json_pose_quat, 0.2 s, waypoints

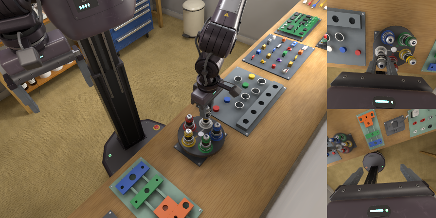R 394 -206 1258, 0 0 -100, 0 -100 0, 110. L 447 162 969, 0 0 -100, 24 -97 0, 27. Base. Camera 813 -184 1581, -58 29 -76, 55 83 -10
{"right": {"position": [0.394, -0.206, 1.258], "rotation": [0.000, -1.000, 0.000, 0.000], "gripper": 0.110}, "left": {"position": [0.447, 0.162, 0.969], "rotation": [0.001, 0.993, 0.120, -0.001], "gripper": 0.027}, "base": [0.000, 0.000, 0.000]}

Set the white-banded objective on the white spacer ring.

{"left": {"position": [0.447, 0.162, 0.962], "gripper": 0.000}}
